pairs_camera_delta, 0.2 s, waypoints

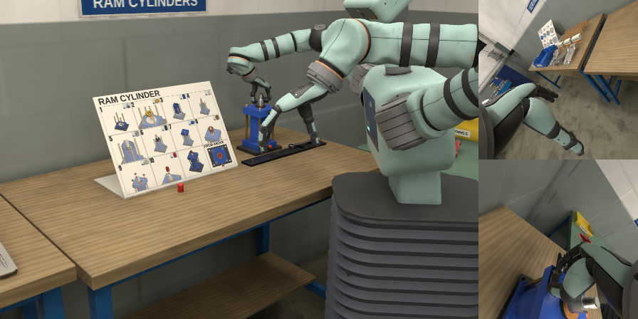R 80 -199 1853, -1 94 33, 90 -13 42, 2, tips 15 28 90, 16 49 90, 6 37 61. L 89 -28 895, -1 94 33, 96 -7 25, 81, tips 13 10 103, 18 -89 104, 3 -90 105. Base. Camera 576, 1 -94 -33

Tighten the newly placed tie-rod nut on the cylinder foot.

R: position x=+0 y=+0 z=-1 rotation rx=-0.3 ry=+24.6 rz=+8.5 grip=-2 thumb thumb_x=+1 thumb_y=+8 thumb_z=-4 index index_x=+1 index_y=-7 index_z=-3 middle middle_x=+0 middle_y=+0 middle_z=-3 | L: position x=+1 y=-1 z=+0 rotation rx=+0.1 ry=+0.5 rz=+0.0 | base forward=+0 left=+0 turn_left=+0.0
